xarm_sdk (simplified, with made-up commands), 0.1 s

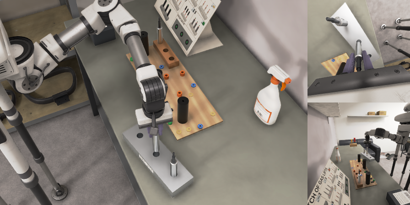R 574 -303 179, 0 1 -100, -98 19 0, 23. Base. Camera 318 -953 1209, 23 58 -78, 91 -42 -4
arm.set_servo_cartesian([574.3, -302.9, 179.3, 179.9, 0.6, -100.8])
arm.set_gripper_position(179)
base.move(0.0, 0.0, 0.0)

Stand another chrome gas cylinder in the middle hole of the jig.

arm.set_servo_cartesian([572.9, -303.1, 172.3, 179.9, 0.6, -100.8])
arm.set_gripper_position(1)
